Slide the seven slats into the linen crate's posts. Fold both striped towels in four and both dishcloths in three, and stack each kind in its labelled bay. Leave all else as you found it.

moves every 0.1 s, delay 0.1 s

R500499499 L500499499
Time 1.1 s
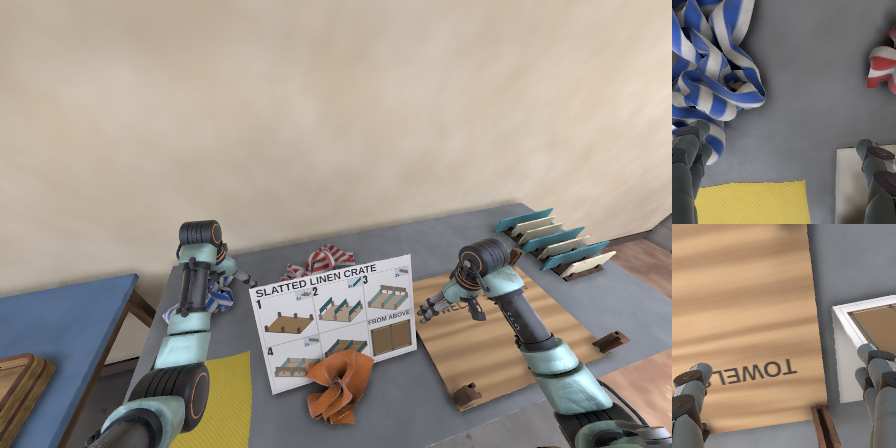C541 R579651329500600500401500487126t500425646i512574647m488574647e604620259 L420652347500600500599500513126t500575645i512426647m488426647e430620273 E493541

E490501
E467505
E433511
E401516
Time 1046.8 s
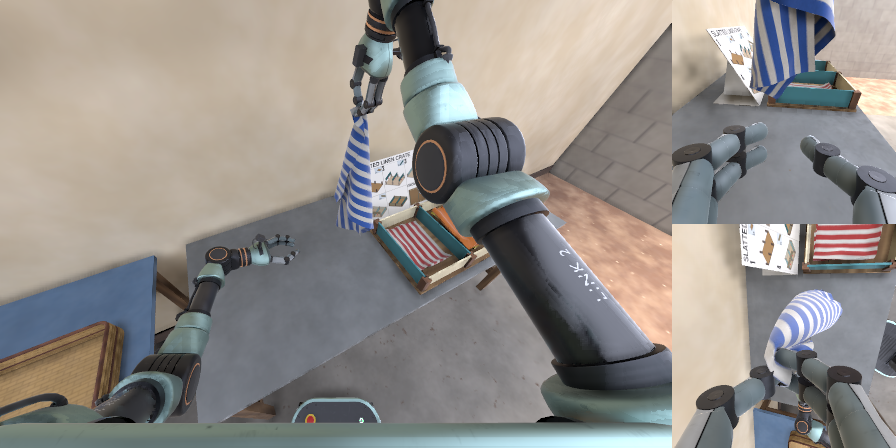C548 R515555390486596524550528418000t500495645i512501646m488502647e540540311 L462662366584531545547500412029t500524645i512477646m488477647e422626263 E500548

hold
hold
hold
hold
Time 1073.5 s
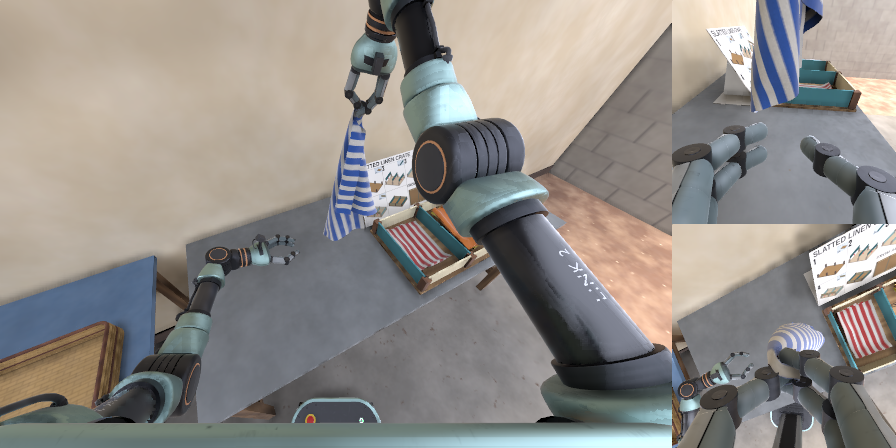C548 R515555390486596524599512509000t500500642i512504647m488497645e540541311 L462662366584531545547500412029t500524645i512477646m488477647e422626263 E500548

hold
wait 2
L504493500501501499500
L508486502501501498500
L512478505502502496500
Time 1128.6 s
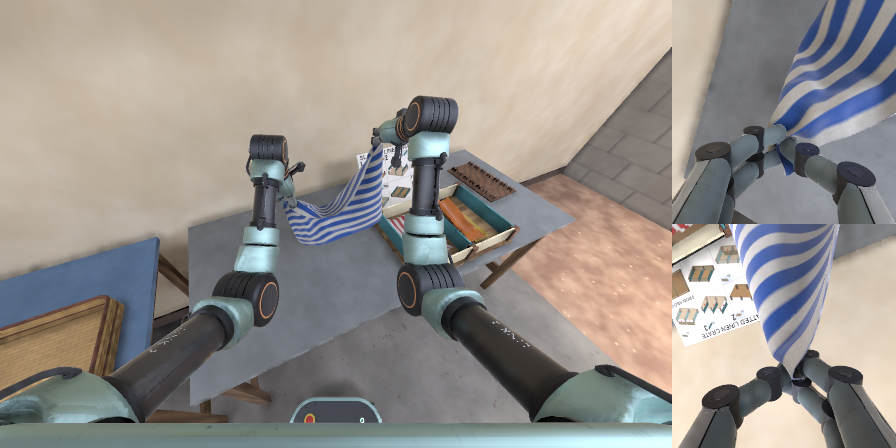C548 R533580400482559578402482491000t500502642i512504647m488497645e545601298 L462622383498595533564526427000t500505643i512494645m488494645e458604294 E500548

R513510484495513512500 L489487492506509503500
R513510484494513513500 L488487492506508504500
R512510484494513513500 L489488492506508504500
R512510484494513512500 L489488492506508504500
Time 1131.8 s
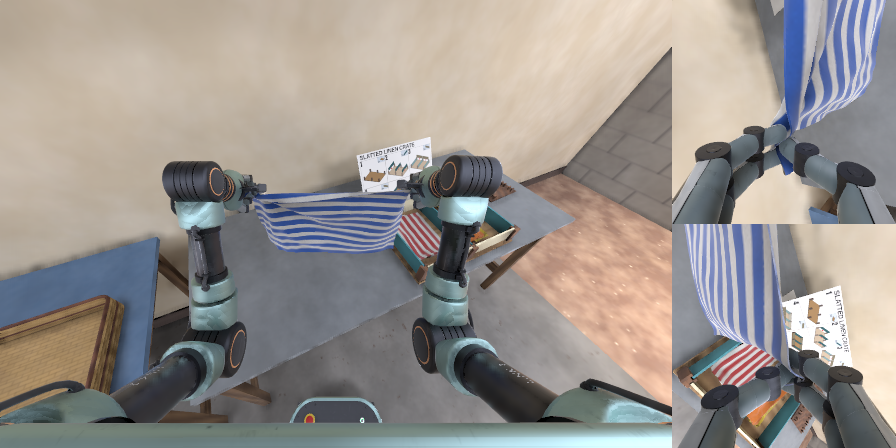C548 R552599367494572569500431572000t500501642i512503647m488498646e552620278 L441602367500572569500569428000t500505643i512494644m488494645e442622277 E500548

hold
B500501499
B497510493
B492525483
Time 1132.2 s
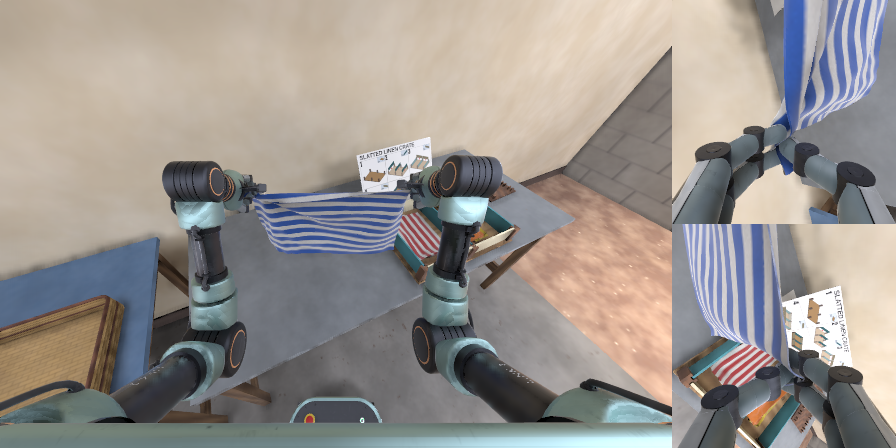C548 R552599367494572569500431572000t500501642i512503647m488498646e552620278 L441602367500572569500569428000t500505643i512494644m488494645e442622277 E500548

B487540474
B485548469
B485547469
B488540473
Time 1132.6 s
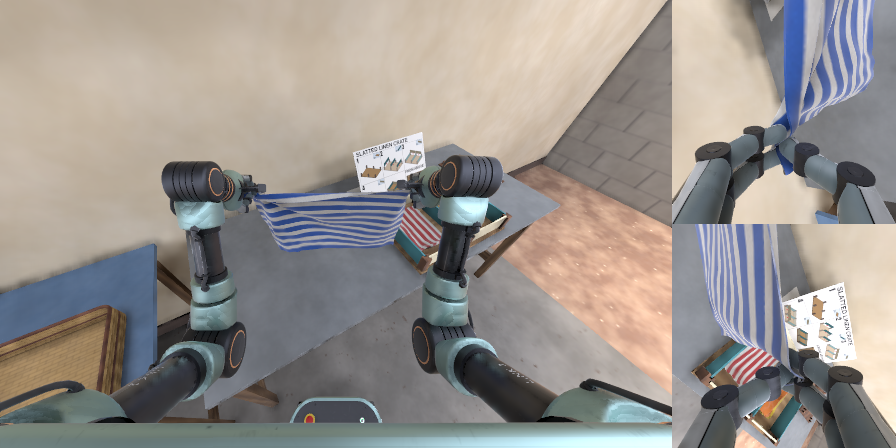C548 R552599367494572569500430572000t500501642i512503647m488498646e555621280 L441601366500572570500570428000t500504643i512494644m488494645e444622277 E500548

B492526482
hold
hold
hold
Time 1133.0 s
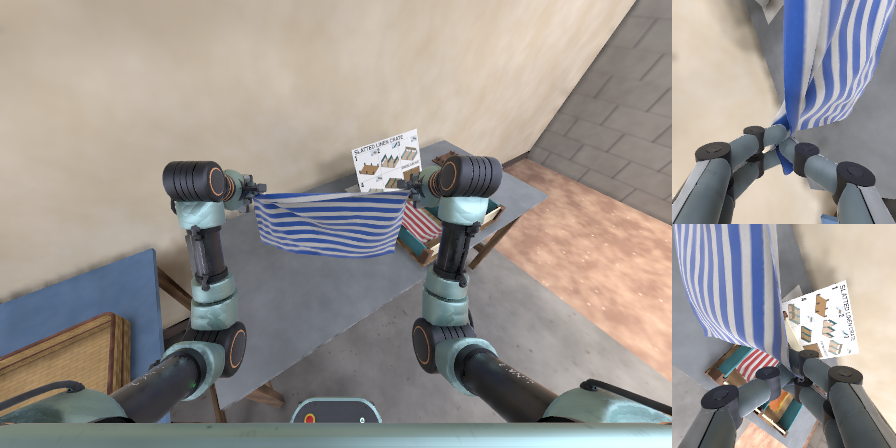C548 R553599367495572569500431572000t500501642i512504647m488499646e554620278 L442602367500572569500569428000t500504643i512494644m488494645e443622277 E500548

hold
hold
hold
hold
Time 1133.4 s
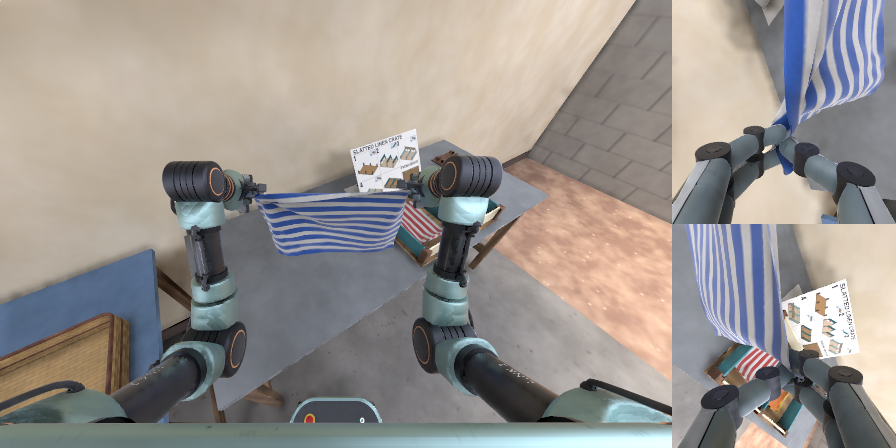C548 R552599367494572569500431572000t500501642i512504647m488499646e553620279 L441602367500572570500570428000t500504643i512494644m488494645e442622277 E500548

hold
hold
hold
hold
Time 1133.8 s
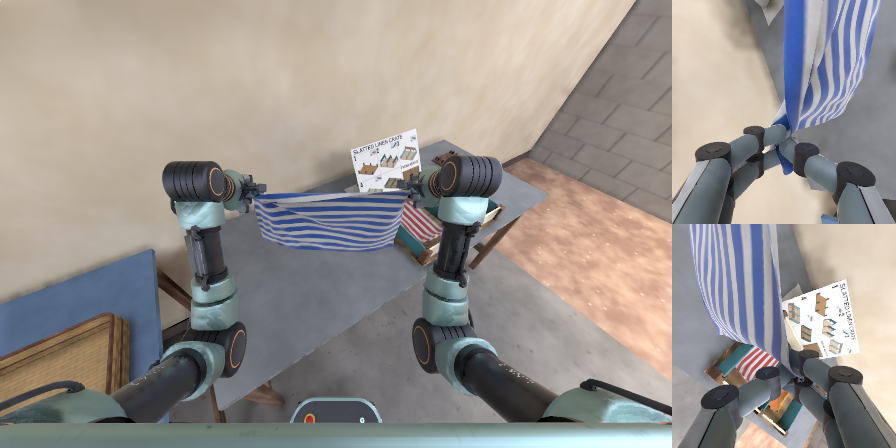C548 R552599367494572569500431572000t500501642i512504647m488499646e552620278 L441602367500572569500569428000t500504643i512494644m488494645e442622277 E500548

hold
hold
hold
hold
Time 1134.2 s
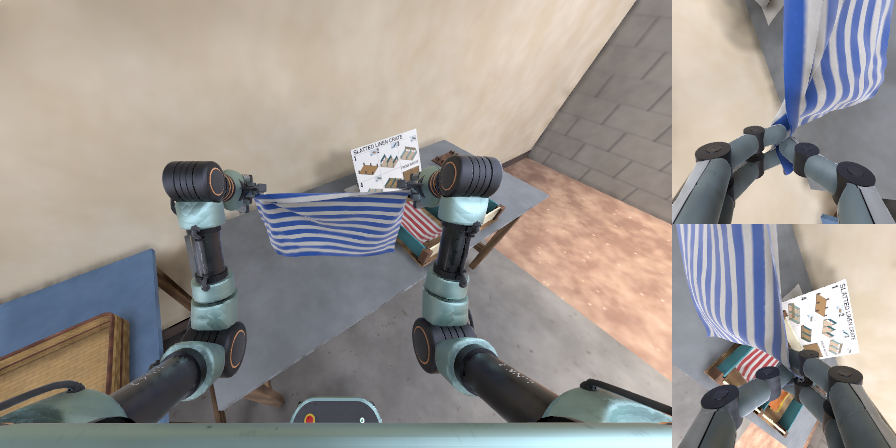C548 R552599367494572569500431572000t500501642i512504647m488499646e553620278 L441602367500572569500569428000t500504643i512494644m488494645e442622277 E500548

hold
hold
hold
hold
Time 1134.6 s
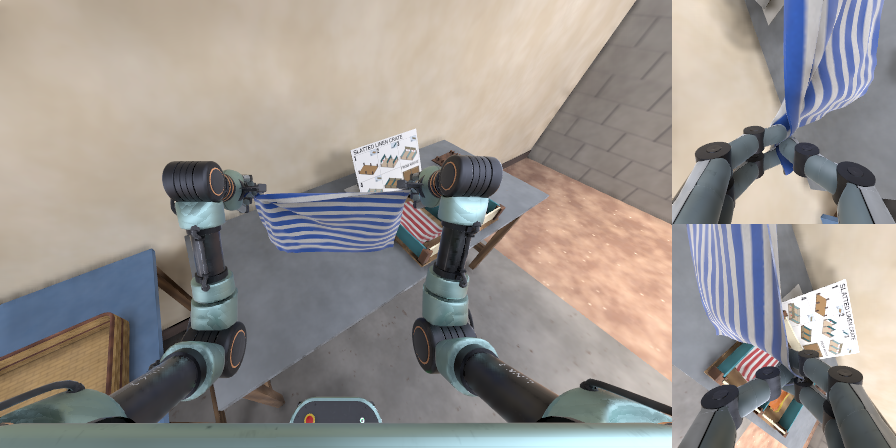C548 R552599367494572569500431572000t500501642i512504647m488499646e553620278 L441602367500572569500569428000t500504643i512494644m488494645e442622277 E500548

hold
hold
hold
hold
